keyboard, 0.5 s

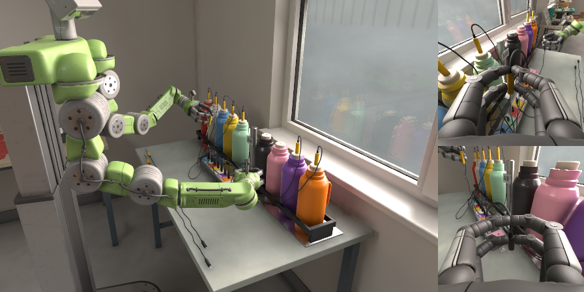R 115 607 1135, 17 20 96, 98 -6 -16, 0, tips 18 -6 129, 18 4 129, -18 10 129, -18 -11 129. L -54 496 1508, 77 33 -54, -60 8 -80, 2, tips 19 8 146, 18 -10 146, -18 -13 146, -18 12 146. Base. Camera 791, 0 39 92, 100 1 0

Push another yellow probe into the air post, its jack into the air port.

R> d29 r31 s3 i11 e4 j1 L> d63 r75 s42 k10 q6 l10 x2
